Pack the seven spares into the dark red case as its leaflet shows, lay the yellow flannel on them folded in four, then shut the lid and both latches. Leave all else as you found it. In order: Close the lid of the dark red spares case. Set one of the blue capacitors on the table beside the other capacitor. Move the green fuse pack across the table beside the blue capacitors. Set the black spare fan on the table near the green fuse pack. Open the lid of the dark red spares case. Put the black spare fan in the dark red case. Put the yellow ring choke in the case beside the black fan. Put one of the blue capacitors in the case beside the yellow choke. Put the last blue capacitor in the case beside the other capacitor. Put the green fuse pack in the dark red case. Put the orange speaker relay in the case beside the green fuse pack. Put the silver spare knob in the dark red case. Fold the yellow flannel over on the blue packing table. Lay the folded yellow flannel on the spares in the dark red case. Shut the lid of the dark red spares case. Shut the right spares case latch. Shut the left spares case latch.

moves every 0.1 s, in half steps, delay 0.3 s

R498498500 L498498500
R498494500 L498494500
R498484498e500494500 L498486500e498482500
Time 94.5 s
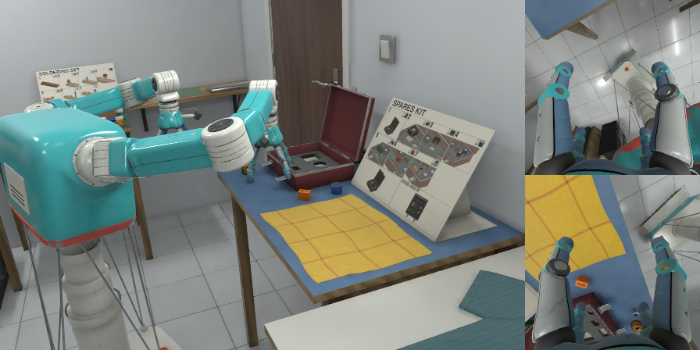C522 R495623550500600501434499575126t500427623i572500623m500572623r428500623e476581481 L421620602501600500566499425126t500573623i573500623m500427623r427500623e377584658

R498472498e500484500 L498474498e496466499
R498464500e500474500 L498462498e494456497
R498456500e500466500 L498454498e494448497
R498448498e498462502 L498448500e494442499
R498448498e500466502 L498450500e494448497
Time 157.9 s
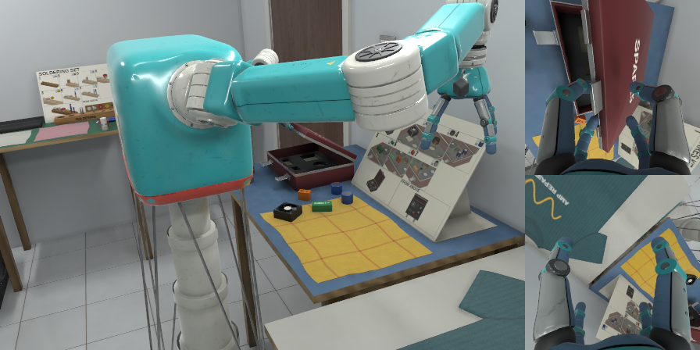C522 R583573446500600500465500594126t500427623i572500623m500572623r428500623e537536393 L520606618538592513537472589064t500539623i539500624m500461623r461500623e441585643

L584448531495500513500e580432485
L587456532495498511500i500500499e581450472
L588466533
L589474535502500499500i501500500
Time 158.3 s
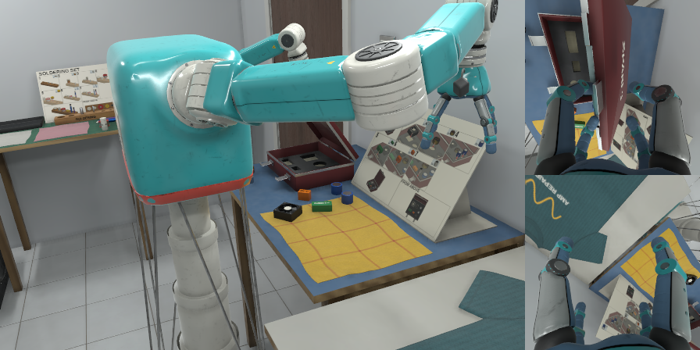C522 R583573446500600500465500594126t500427623i572500623m500572623r428500623e537536393 L536592624525596509540481590064t500539623i537500623m500461623r461500623e459565645

L589484535504500495500
L585492533503500493500
L574498528
L562502525502498496500
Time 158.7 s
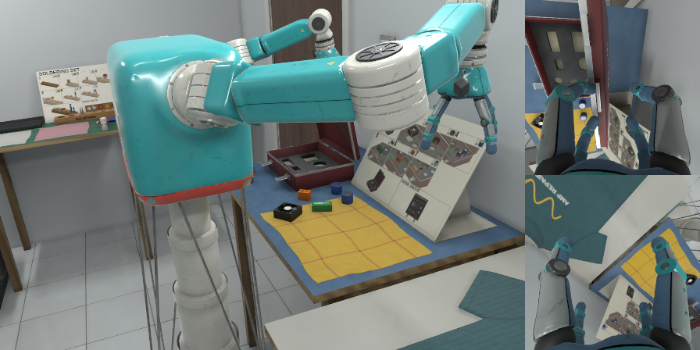C522 R583573446500600500465500594126t500427623i572500623m500572623r428500623e537536393 L555585631520598507541485590064t500539623i537500622m500461623r461500623e476556638

L546504519502498496500
L529502513502500496500
L509484506
L492464499
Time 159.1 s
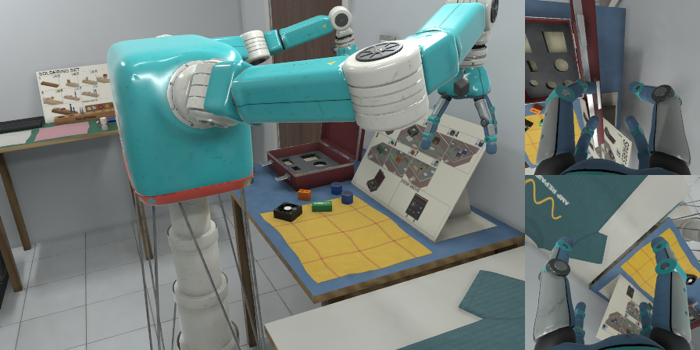C522 R583573446500600500465500594126t500427623i572500623m500572623r428500623e537536393 L572585637523597508540483590064t500539623i538500623m500461623r461500623e489550627

L467456489
L445462478
L428478475
L425492475
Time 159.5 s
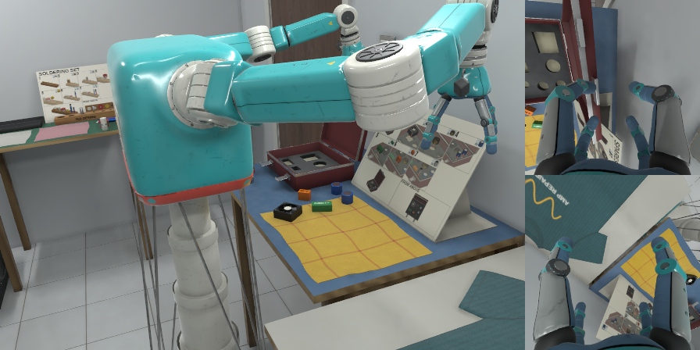C522 R583573446500600500465500594126t500427623i572500623m500572623r428500623e537536393 L575582639524597509540482590064t500539623i538500623m500461623r461500623e492546624

L434498476
L448498478
L469498488500500503500
hold
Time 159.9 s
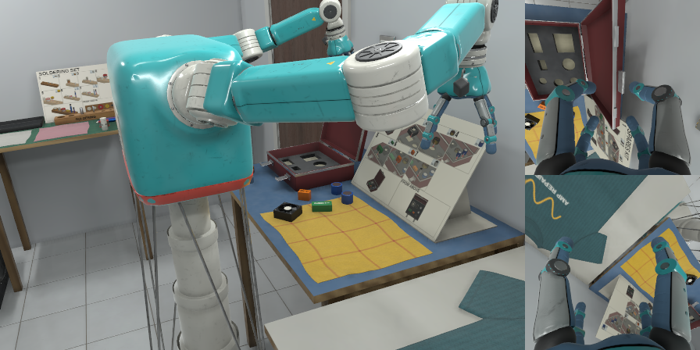C522 R583573446500600500465500594126t500427623i572500623m500572623r428500623e537536393 L562577634525596509540481590064t500539623i538500623m500461623r461500623e481550635

hold
hold
hold
hold
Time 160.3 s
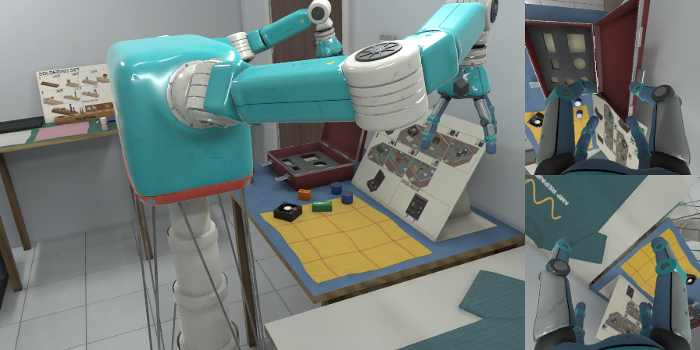C522 R583573446500600500465500594126t500427623i572500623m500572623r428500623e537536393 L555577631524597509540482590064t500539623i538500623m500461623r461500623e475552639

Lt500502500i503500501m500498500r497500501
Lt500509502i515500502m500490502r486500501
Lt500520502i533500499m500482502r465500498
Lt500526500i545500491m500472500r452500489
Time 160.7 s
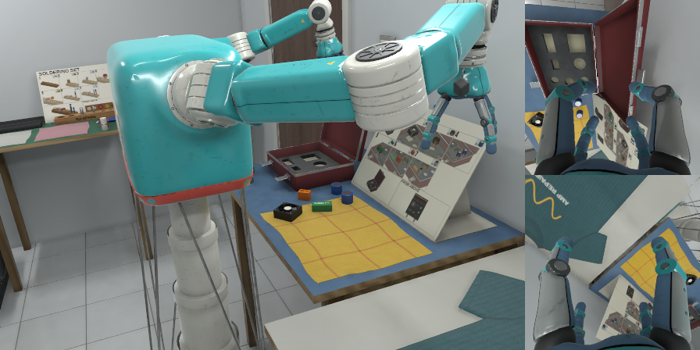C522 R583573446500600500465500594126t500427623i572500623m500572623r428500623e537536393 L555577631524597509540482590064t500539623i538500623m500461623r461500623e476552639

Lt500524498i542500485m500475498
Lt500513498i523500489r478500489
Lt500506499i511500492r488500491
Lt500504499i504500496r492500494
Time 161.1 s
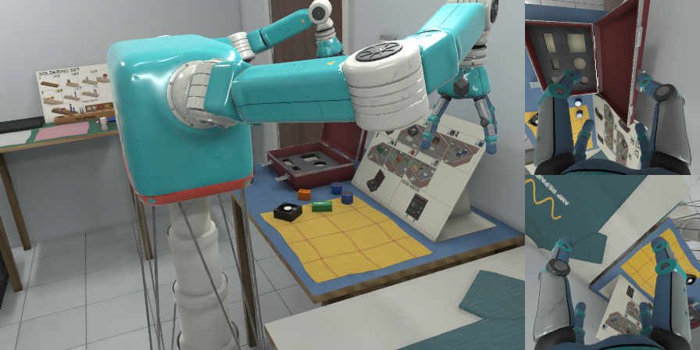C522 R583573446500600500465500594126t500427623i572500623m500572623r428500623e537536393 L555577631524597509540482590100t500558626i568500623m500444626r430500623e476552639

Lt500503499i503500497
L494502492t500490500i506500495m500508500
L486510478t500487500m500511500e496518501
L476522460500502503500t500489500m500511500e494522502
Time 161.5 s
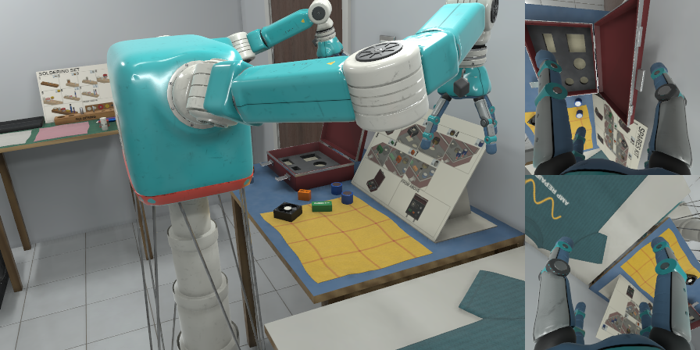C522 R583573446500600500465500594126t500427623i572500623m500572623r428500623e537536393 L555577631524597509540482590126t500572624i590500614m500428623r406500610e476552639

L466534443500504503500t500492499m500510499e484514509
L457544430499504506500t500494499m500510499e484514509
L453548421500504507500t500494500m500511500
L453550418500504507500t500494500m500512500e496524498
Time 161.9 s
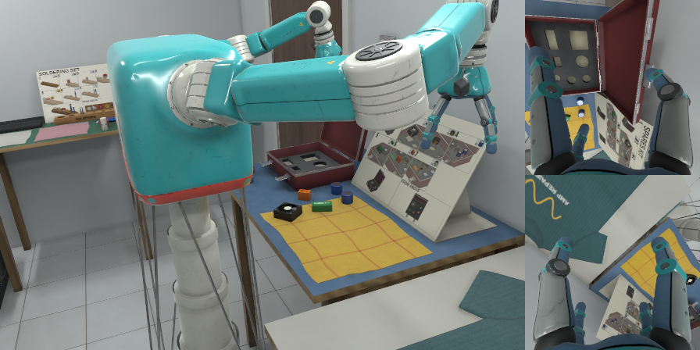C522 R583573446500600500465500594126t500427623i572500623m500572623r428500623e537536393 L553580626523597509541482590110t500561624i595500610m500438624r404500608e475555639

L453550418500506507500t500493500m500505500e499512498
L452552419499506508500t500493500m500505500
L453550418499506508500t500493500
L453548418499506508500t500501500m500507499r501500501
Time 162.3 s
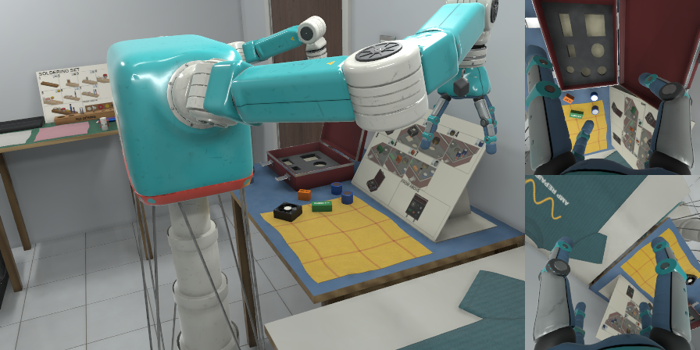C522 R583573446500600500465500594126t500427623i572500623m500572623r428500623e537536393 L544591610519598509544483588089t500553623i596500609m500451623r404500608e472559640

L453548418499506508500t500502500m500501500r501500500e519518482
L452550419499504508500t500499500m500502500r501500500e522514479
L453550418499504506500t500492499i499500501m500507499r501500501e523526474
L453550418499506506500t500497500i500500499m500499500r499500499
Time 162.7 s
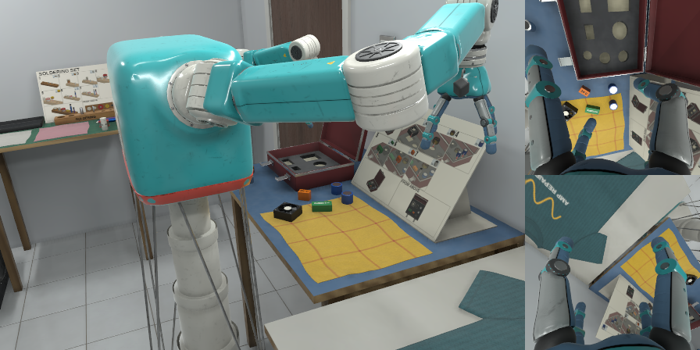C522 R583573446500600500465500594126t500427623i572500623m500572623r428500623e537536393 L534602592514599508549486586077t500546623i596500609m500456623r404500608e474564637

L453550418499506508500t500499500
L455550419499504508500e529532457
L455550419499504506500i503500497e530522456
L456552425500504503500i503500497e523530454
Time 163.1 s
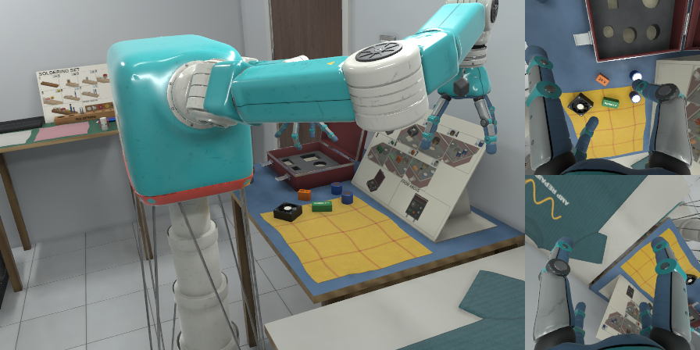C522 R583573446500600500465500594126t500427623i572500623m500572623r428500623e537536393 L524614574509599507553489584069t500543623i596500609m500461623r404500609e480570631

L460556430500502503500r499500500e515544452
L466560443e507546455
L475558459
L485550476
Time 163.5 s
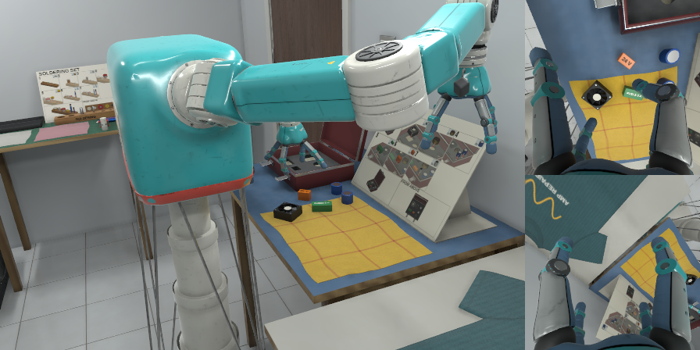C522 R583573446500600500465500594126t500427623i572500623m500572623r428500623e537536393 L514626556505600506556492583074t500544623i594500611m500457623r404500609e486577621

L493542490
L498528497
L499510498
hold
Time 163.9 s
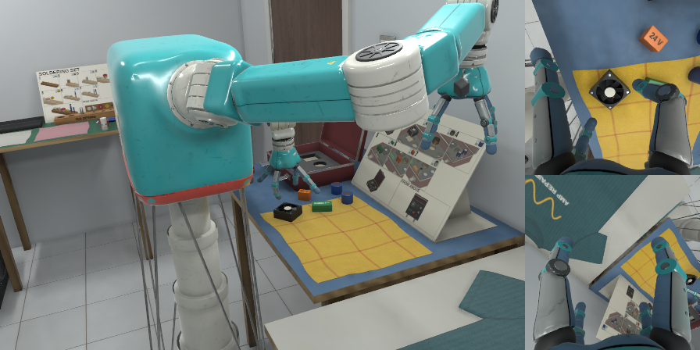C522 R583573446500600500465500594126t500427623i572500623m500572623r428500623e537536393 L509639547504600506556493583074t500544623i593500611m500457623r403500608e486585614

L498498501
L498498501
hold
L499498498
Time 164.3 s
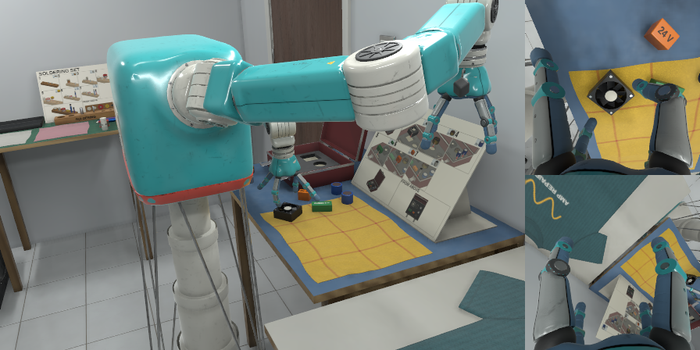C522 R583573446500600500465500594126t500427623i572500623m500572623r428500623e537536393 L509643546504600506556493583074t500544623i593500611m500457623r404500608e485587613

L496510498
L494522495
L495530496
L496532498
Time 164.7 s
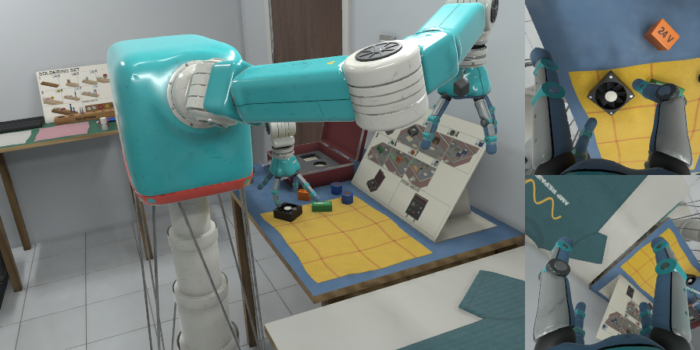C522 R583573446500600500465500594126t500427623i572500623m500572623r428500623e537536393 L509643547504600506556493583074t500544623i593500611m500457623r404500608e485587613

L497526500
L500518500t500496500i503500497m500504500
L499510498t500488500m500512500
L499504498t500488500m500512500
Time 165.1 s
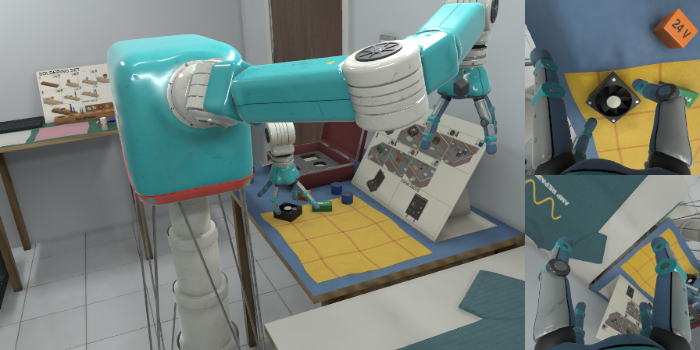C522 R583573446500600500465500594126t500427623i572500623m500572623r428500623e537536393 L508650546504600506556493582074t500544623i593500611m500457623r404500608e483590612

Lt500488500m500512500
Lt500498499i503500497m500504499
Lt500494498i501500499m500511497r503500502
L498500501t500489496i498500501m500517494r505500504
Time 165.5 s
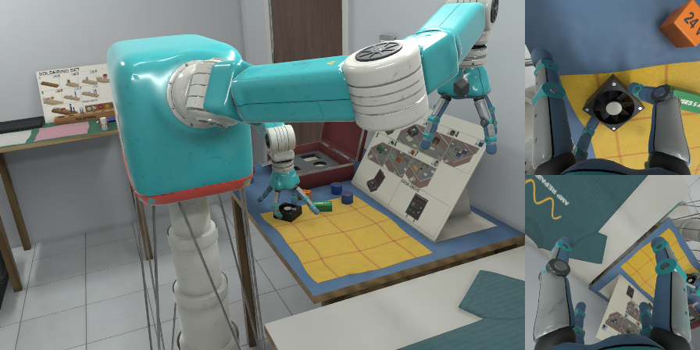C522 R583573446500600500465500594126t500427623i572500623m500572623r428500623e537536393 L508653546504600506556493582058t500535623i593500612m500464623r404500608e483592611

Li496500503r505500504
L498496501t500487496i496500503m500518495r505500504
L499480498i498500502r505500504
L500460500i499500501r505500504
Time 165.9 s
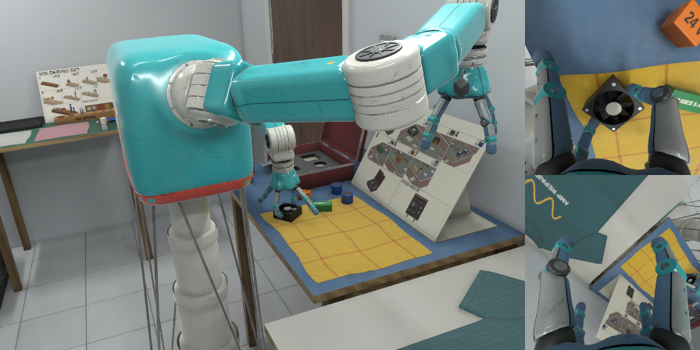C522 R583573446500600500465500594126t500427623i572500623m500572623r428500623e537536393 L508653546504600506556493582055t500535623i591500613m500466623r406500611e483592611

L502438506r506500504
L504424519500502500500
L510426545500506500500r506500504
L516440570500510500500r506500503
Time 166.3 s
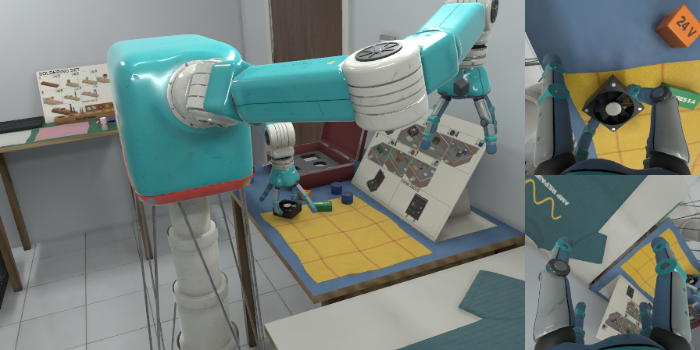C522 R583573446500600500465500594126t500427623i572500623m500572623r428500623e537536393 L508649546504600506556493583055t500534623i586500617m500466623r412500615e484590612

L521466588498516501500
L524486596498520501500
L524496599500524500500i499500500r503500501
L524498599500526500500r504500502
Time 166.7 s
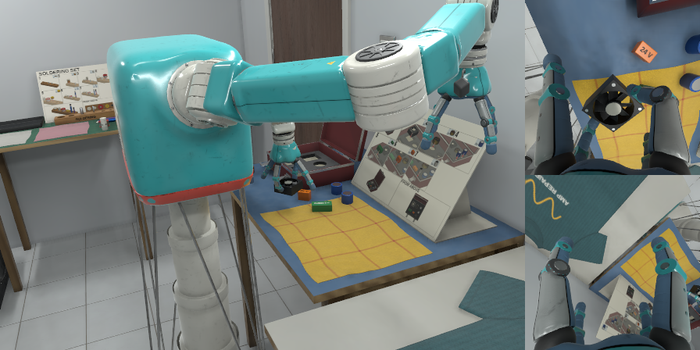C522 R583573446500600500465500594126t500427623i572500623m500572623r428500623e537536393 L510634555505600506559493580055t500534623i585500617m500466623r418500619e483581621

L524498599500528500500e456454551
L524498599500528500500
L525496597500528500500
L525496600500528500500
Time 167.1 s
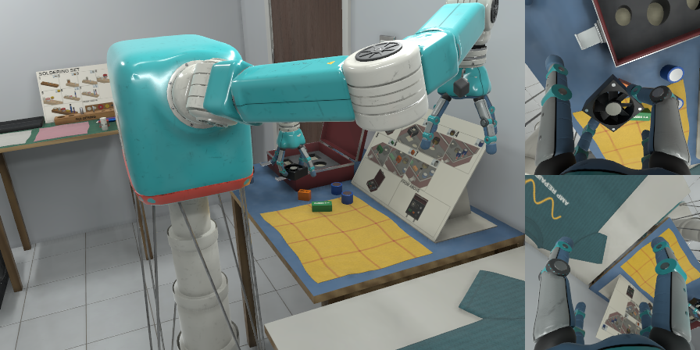C522 R583573446500600500465500594126t500427623i572500623m500572623r428500623e537536393 L516633577505600504572493569055t500534623i583500619m500466623r423500621e473572635

L525498600499528498500
L524498599500526497500
L524498599502524499500
L525498600500520500500
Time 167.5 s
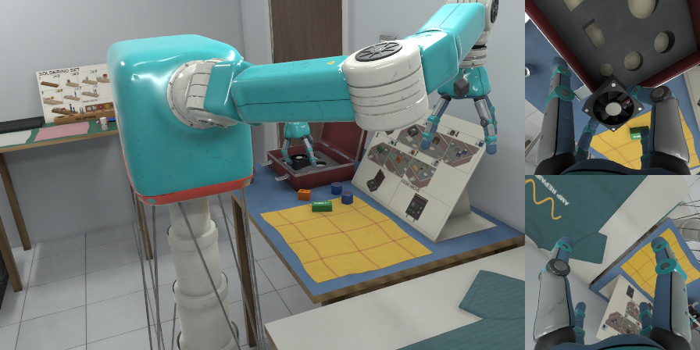C522 R583573446500600500465500594126t500427623i572500623m500572623r428500623e537536393 L522633599505600503585494552055t500534623i580500620m500466623r425500622e464564643

L525498600500512500500
L524498599502504499500
L522506590
L520516579
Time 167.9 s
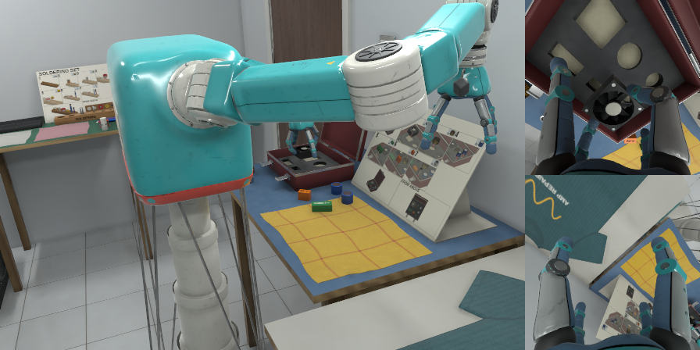C522 R583573446500600500465500594126t500427623i572500623m500572623r428500623e537536393 L527633621506600502593493536055t500534623i580500620m500466623r425500622e459560647

L515530556
L510540535
L502540516
L499530506
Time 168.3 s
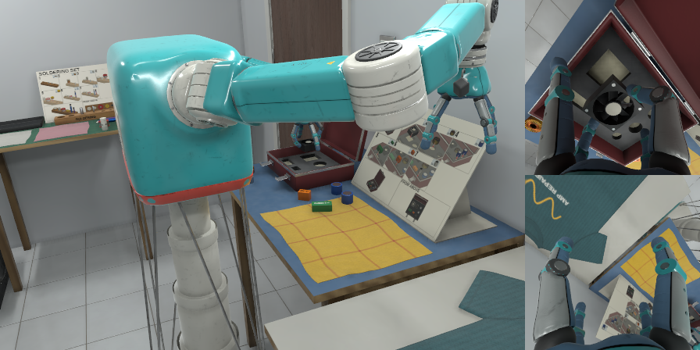C522 R583573446500600500465500594126t500427623i572500623m500572623r428500623e537536393 L532635641506600502594493534055t500534623i580500620m500466623r425500622e459561646

L499514498
L499502498
hold
hold
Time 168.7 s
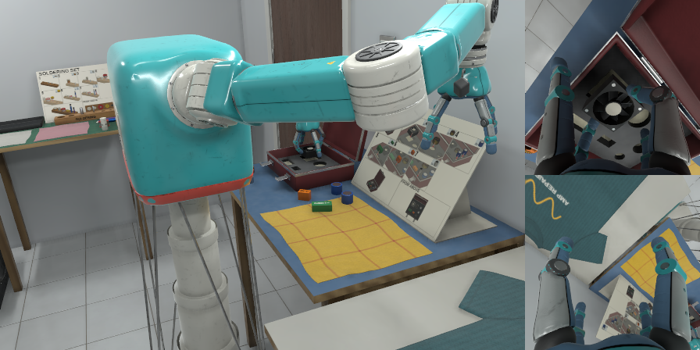C522 R583573446500600500465500594126t500427623i572500623m500572623r428500623e537536393 L533644646506600502594493534055t500534623i580500620m500466623r425500622e461565644

L498498504
L497500507500502500500
L498504504
L498510501
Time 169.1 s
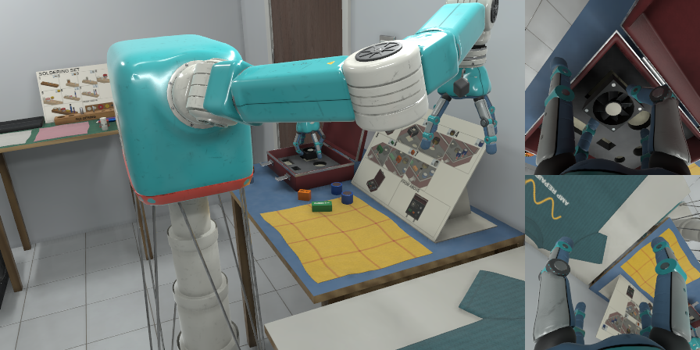C522 R583573446500600500465500594126t500427623i572500623m500572623r428500623e537536393 L533645646506600503594493534055t500534623i580500620m500466623r425500622e461566644

L499512498
L499512498
hold
hold
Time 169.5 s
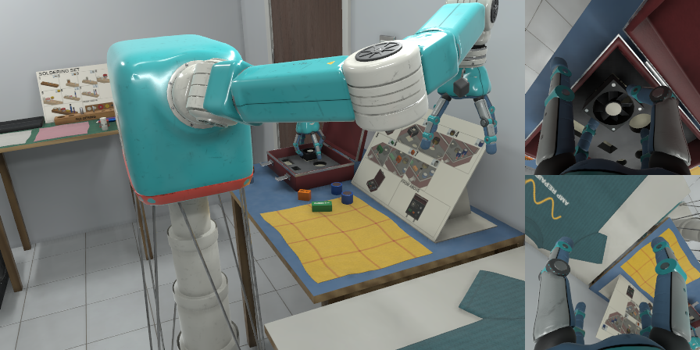C522 R583573446500600500465500594126t500427623i572500623m500572623r428500623e537536393 L533646647506600503594493534055t500534623i580500620m500466623r425500622e462567644

hold
Lt500494499i502500499m500509498
Lt500499500i501500500m500501500
Lt500501500m500499500
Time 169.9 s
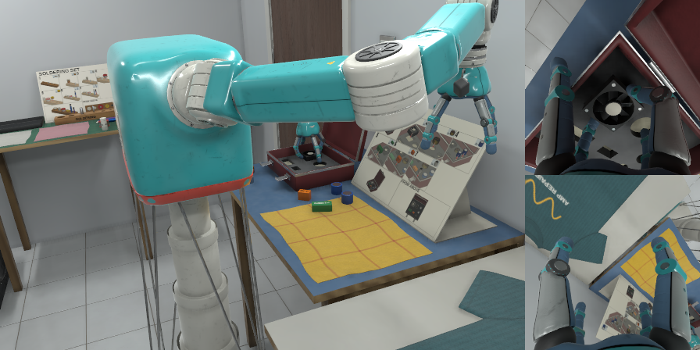C522 R583573446500600500465500594126t500427623i572500623m500572623r428500623e537536393 L533648646506600503594493534055t500534623i580500620m500466623r425500622e462568643

Lt500502500m500497500
Lt500503500i499500500m500497500
Li501500500r499500499
Li504500498r494500497
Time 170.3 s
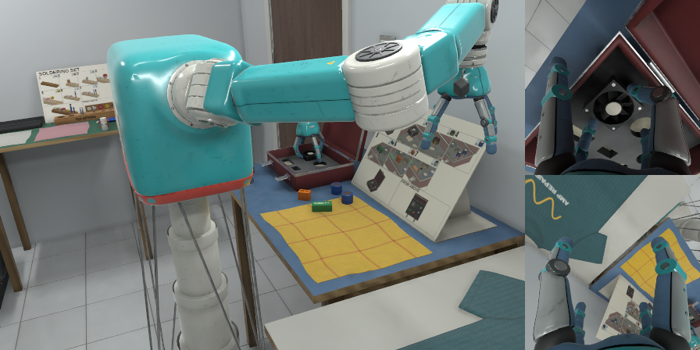C522 R583573446500600500465500594126t500427623i572500623m500572623r428500623e537536393 L533648647506600503594493534058t500535623i581500620m500464623r425500622e462568643

Li510500494r487500493
L497492500i511500492r486500492
L497482500i508500494r487500492
L500468500i505500496r490500493
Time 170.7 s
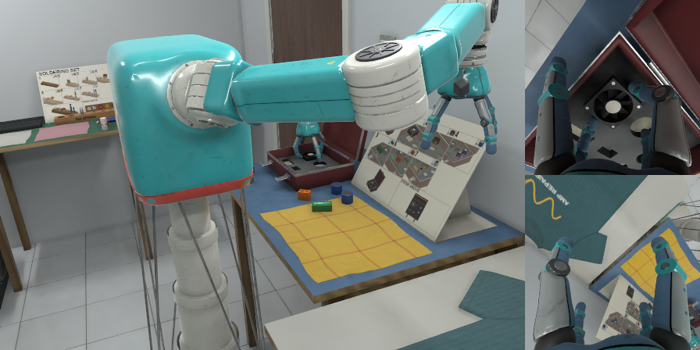C522 R583573446500600500465500594126t500427623i572500623m500572623r428500623e537536393 L533648647506600503594493534063t500538623i582500619m500462623r424500621e462568643

L499460498i503500497
L495448496i504500496r496500497
L489434491i505500496
L474438481
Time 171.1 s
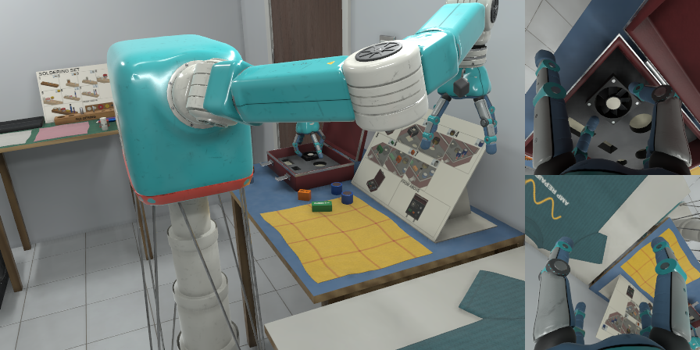C522 R583573446500600500465500594126t500427623i572500623m500572623r428500623e537536393 L533645647506600503594493534063t500538623i591500613m500462623r408500612e461566644

L463460472
L462480471
L468492476
L478496484
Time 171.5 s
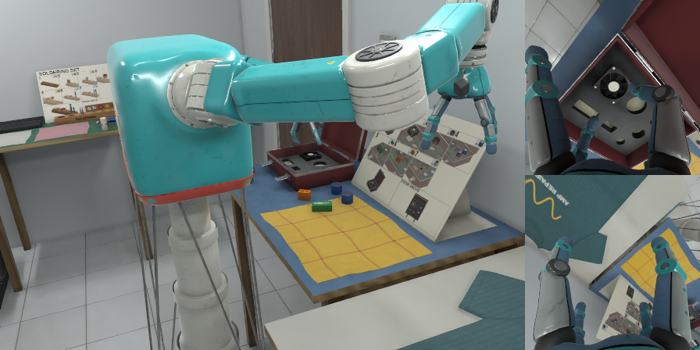C522 R583573446500600500465500594126t500427623i572500623m500572623r428500623e537536393 L531633645507600503594493534063t500538623i596500609m500462623r404500609e457559648

hold
hold
hold
hold
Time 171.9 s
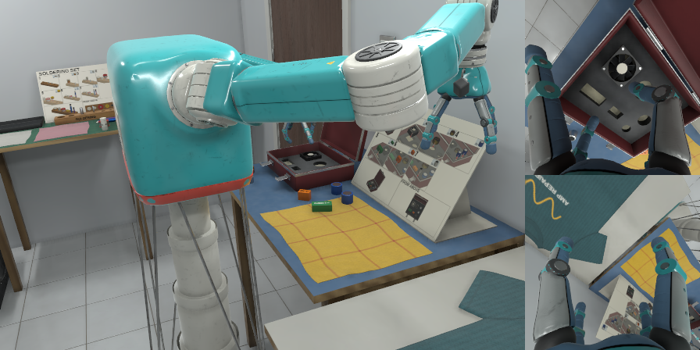C522 R583573446500600500465500594126t500427623i572500623m500572623r428500623e537536393 L524630639507600503594493534063t500538623i596500608m500462623r404500609e451557650

Lt500501500
Lt500506501i497500502m500495501r503500502
Lt500516503i489500508m500484503r510500508
Lt500524502i482500512m500473502r518500512
Lt500527499i481500512m500472499r519500512
Li486500508m500480497r515500508
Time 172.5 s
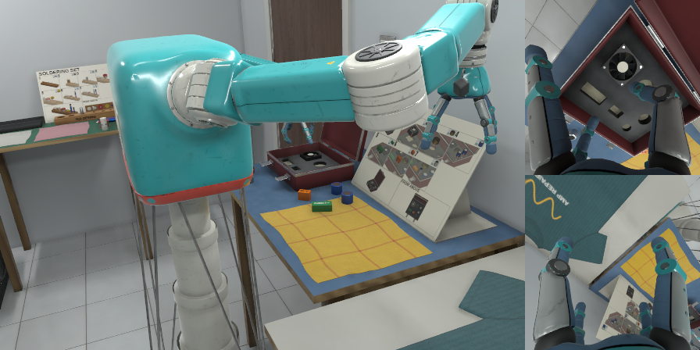C522 R583573446500600500465500594126t500427623i572500623m500572623r428500623e537536393 L524630639507600503594493534066t500540623i595500609m500461623r405500609e451557650

Lt500510497m500490497
Li496500501
hold
L494498499t500496500i495500500m500504500r505500500
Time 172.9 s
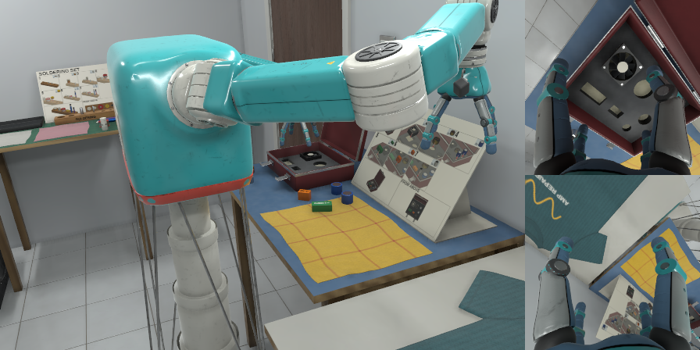C522 R583573446500600500465500594126t500427623i572500623m500572623r428500623e537536393 L524630639507600503594493534125t500569625i577500622m500431625r424500622e451557650

L482498498498496501500t500487500i488500500m500512500r512500500
L464498498498492501500i488500500
L440498496498488501500t500490499i489500499m500510499r510500499
L422500494498484501500t500494500i490500500m500510500r510500500
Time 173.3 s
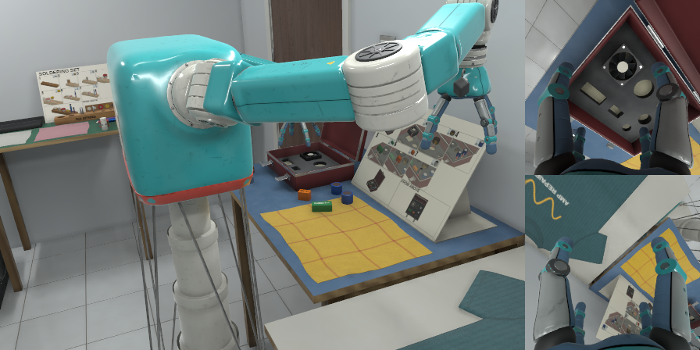C522 R583573446500600500465500594126t500427623i572500623m500572623r428500623e537536393 L524630639507600503594493534126t500571623i571500623m500428623r429500624e451557650

L409498494498478504500t500495500i489500500m500511500r511500500e435468512
L401498492496474505500t500495500i488500500m500512500r512500500
L397502493496472505500t500495500i489500500m500511500r511500500
L399506493498474504500t500493500i488500500m500511500r511500500
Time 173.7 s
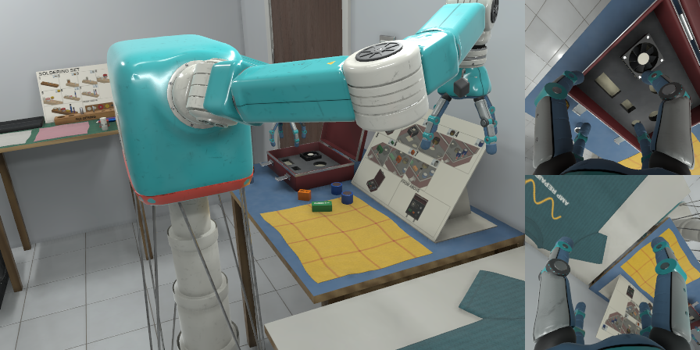C522 R583573446500600500465500594126t500427623i572500623m500572623r428500623e537536393 L512631639505600502591494542101t500557623i556500623m500443623r443500623e442554652

L407512493498476504500t500492500i495500500m500510500r510500500
L417522493498480504500t500491500i495500500m500505500r505500500
L438534495500488503500t500492500i496500500m500504500r504500500
L459540498500494503500t500499500m500503499r503500499
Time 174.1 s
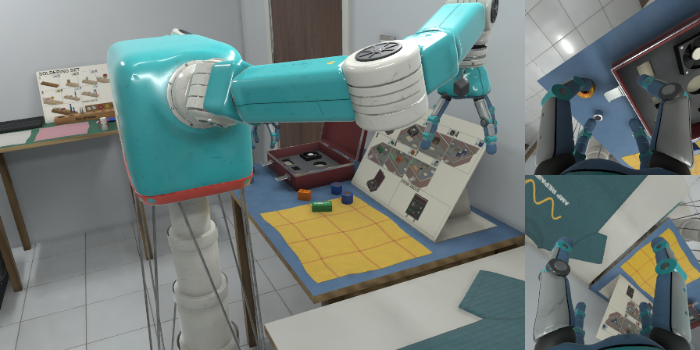C522 R583573446500600500465500594126t500427623i572500623m500572623r428500623e537536393 L491632637502600501581498559081t500551623i543500623m500456623r456500623e426546653

L480540500t500496499i490500498m500510498r510500498
L494532499t500498500i499500500m500501500r501500500
L497518500t500494499i494500498m500506499r506500499
L500504500t500497501i503500501m500496501r497500501
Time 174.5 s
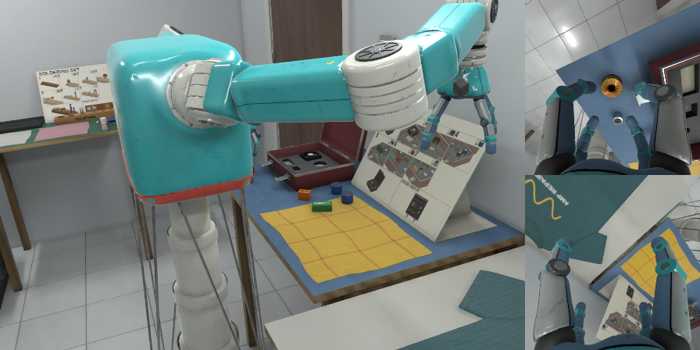C522 R583573446500600500465500594126t500427623i572500623m500572623r428500623e537536393 L476639636500600500574500567066t500542623i538500623m500462623r462500623e419544653

hold
Li504500501
Lr498500500
hold
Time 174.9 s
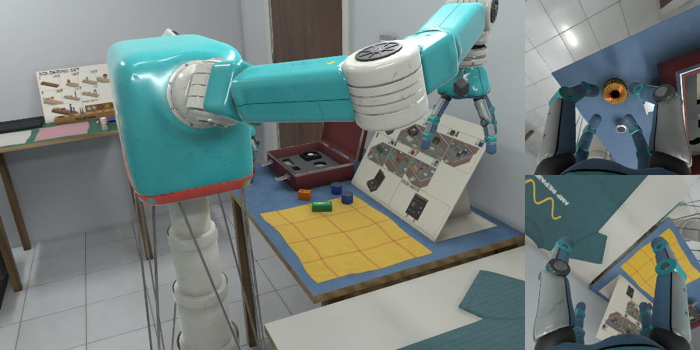C522 R583573446500600500465500594126t500427623i572500623m500572623r428500623e537536393 L476644636500600500574500567057t500537623i533500622m500467622r467500622e420547653

L500504500
L500516500
L500526500
L500530500
